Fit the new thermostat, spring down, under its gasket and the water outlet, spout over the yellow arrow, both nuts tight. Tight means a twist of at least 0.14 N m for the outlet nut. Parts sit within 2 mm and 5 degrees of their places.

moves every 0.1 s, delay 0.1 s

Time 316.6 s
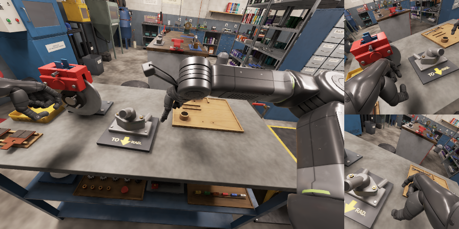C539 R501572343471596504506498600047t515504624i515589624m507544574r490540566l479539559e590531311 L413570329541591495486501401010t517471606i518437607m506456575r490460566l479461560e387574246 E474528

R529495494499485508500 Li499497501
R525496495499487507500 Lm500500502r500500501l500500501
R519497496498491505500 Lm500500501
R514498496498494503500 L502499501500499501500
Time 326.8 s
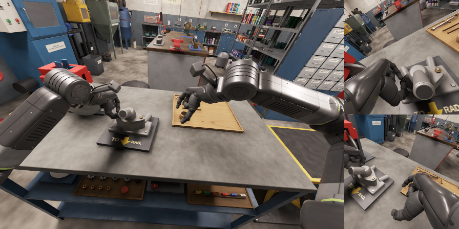C539 R514570340460591493484500599047t515504623i515589624m507544574r490540566l479539559e612543297 L451588353520598507503506400003t521467608i518443609m507455563r490457556l478458551e407576264 E474528

hold
L502500500500504500500
L502500500499506500500
L502500500499507500500t497477483
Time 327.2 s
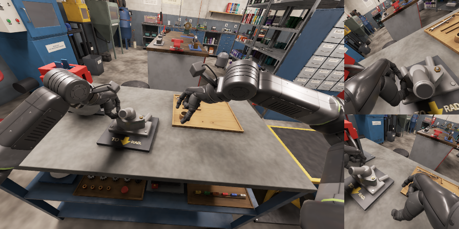C539 R514570340460591493484500599047t515504623i515589624m507544574r490540566l479539559e612543297 L451588353520598506500506400003t521467608i518443609m507455563r490457556l478458551e407576264 E474528

L502500500500507500500
hold
hold
hold
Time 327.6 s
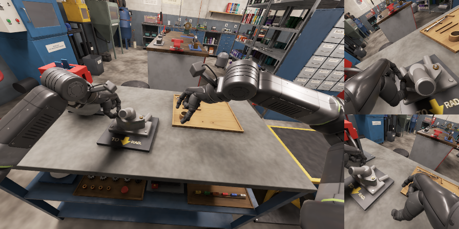C539 R514570340460591493484500599047t515504623i515589624m507544574r490540566l479539559e612543297 L451587353521598504494505400002t519467608i518443609m507455563r490457556l478458551e407576264 E474528

L500499499500500500500
hold
hold
hold
L499499499500500500500
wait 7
Lt499481488i504518487
Lt499492496i502508496
Lt500501500i500499500
hold
Lt501502500i499498500
Lt500503500i499497500
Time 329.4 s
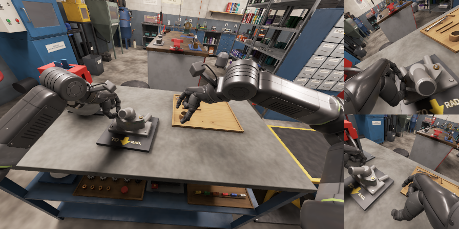C539 R514570340460591493484500599047t515504623i515589624m507544574r490540566l479539559e612543297 L451587353520598504494505400003t518467607i519443609m507455563r490457556l478458551e407576264 E474528

Lt500505499i499493499m500501505r500501502l500502503
Lt499502499m500502507r500502506l500501503
Lm500502508r500501505l501502506
Li500499500m500500506r500501503l501500504
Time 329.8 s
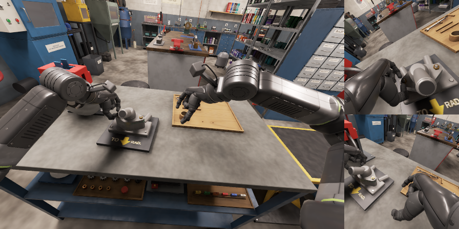C539 R514570340460591493484500599047t515504623i515589624m507544574r490540566l479539559e612543297 L451587353520598504494505400010t518471607i518436608m507457569r490459560l478459553e407576264 E474528

Lr500500502l500500503
Lm500499502r500500502l500500502
Lr500500502
Lr500500502
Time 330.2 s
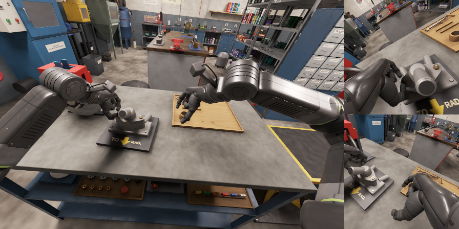C539 R514570340460591493484500599047t515504623i515589624m507544574r490540566l479539559e612543297 L451587353520598504494505400010t518471607i518436608m507456573r490459563l478460558e407576264 E474528

Lr500500502l500500501
hold
L500492498500501500500t499505500i499495499m500500501r500501501
L501477498t499510501i499490499r500501501l501501501
L499461497500502499500t498515504i498485502
L495450494500501498500t497515510i498483511
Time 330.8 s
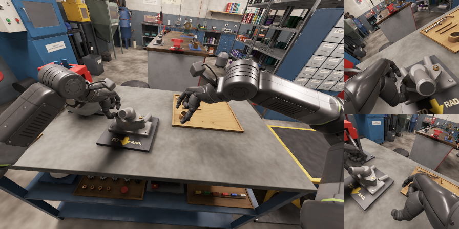C539 R514570340460591493484500599047t515504623i515589624m507544574r490540566l479539559e612543297 L451584353520598504493505400017t517475607i517431607m507456574r490460566l478460559e407574264 E474528

L486447489499501497500t499515514i499487515
L476450483499501495500t500511512i500493512
L466462478498502494500t500506507i500496506
L458477473498502494500
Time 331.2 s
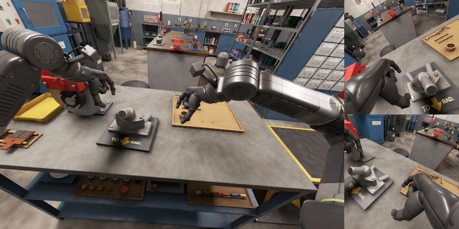C539 R514570340460591493484500599047t515504623i515589624m507544574r490540566l479539559e612543297 L446565349524597502492504400045t515494621i515412622m507456574r490460566l479461560e405564265 E474528

L453492469498503493500
L452506468498503493500
L454516470497502493500e473517471
L459520473497502494500
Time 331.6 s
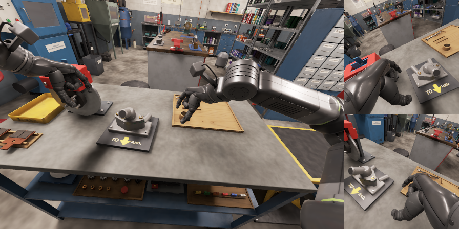C539 R514570340460591493484500599047t515504623i515589624m507544574r490540566l479539559e612543297 L429560339533594499489503401047t515496624i515410624m507456574r490460566l479461560e395566257 E474528

L466519477498502495500
L475517483
L484512488499501498500
L492506494
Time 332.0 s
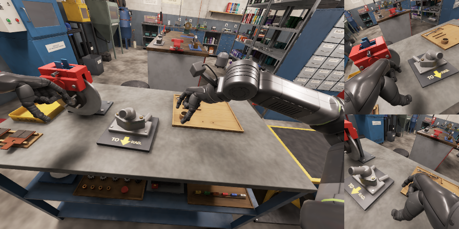C539 R514570340460591493484500599047t515504623i515589624m507544574r490540566l479539559e613543297 L415569330539592496487501401047t515496624i515410624m507456574r490460566l479461560e387573246 E474528

hold
hold
hold
hold
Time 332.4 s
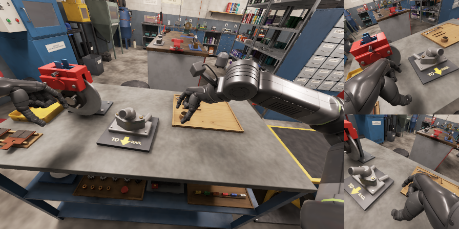C539 R514570340460591493484500599047t515504623i515589624m507544574r490540566l479539559e613543297 L414570329540591495486500401047t515496624i515410624m507456574r490460566l479461560e387573246 E474528

hold
hold
hold
hold
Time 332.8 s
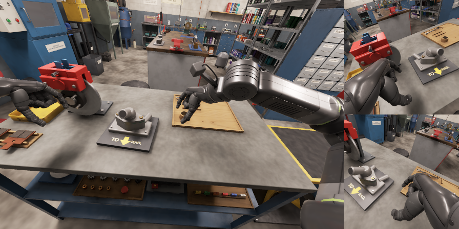C539 R514570340460591493484500599047t515504623i515589624m507544574r490540566l479539559e613543297 L414570329540591495486500401047t515496624i515410624m507456574r490460566l479461560e387573246 E474528

hold
